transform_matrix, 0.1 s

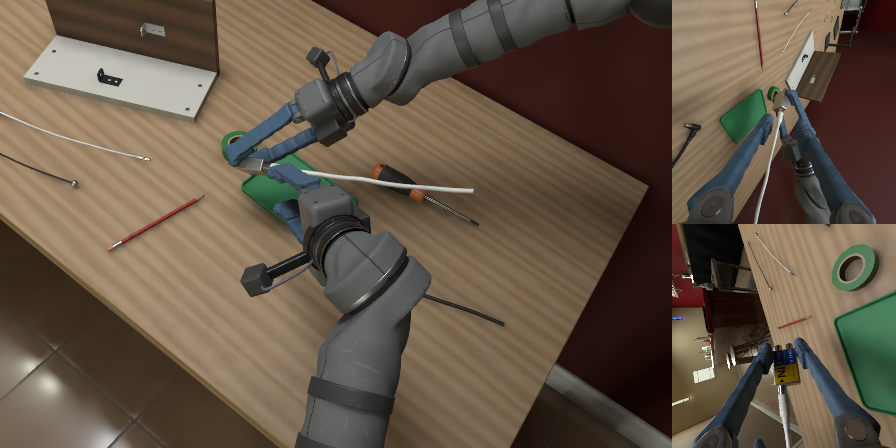R 753 40 127, 47 67 -58, -12 -60 -79, 34. L 632 89 201, 78 -38 -50, 45 -22 87, 34. Camera 334 443 796, 30 -50 -81, -76 -64 11
right matrix: 0.874 -0.124 0.471 0.753 -0.444 -0.599 0.666 0.040 0.199 -0.791 -0.578 0.127; gripper: 0.034
left matrix: 0.433 0.449 0.781 0.632 0.901 -0.217 -0.375 0.089 0.001 0.867 -0.499 0.201; gripper: 0.034

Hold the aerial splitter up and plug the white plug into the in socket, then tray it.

right matrix: 0.862 -0.042 0.505 0.749 -0.391 -0.689 0.611 0.029 0.322 -0.724 -0.610 0.125; gripper: 0.000
left matrix: 0.436 0.452 0.778 0.595 0.900 -0.219 -0.377 0.127 0.000 0.865 -0.502 0.232
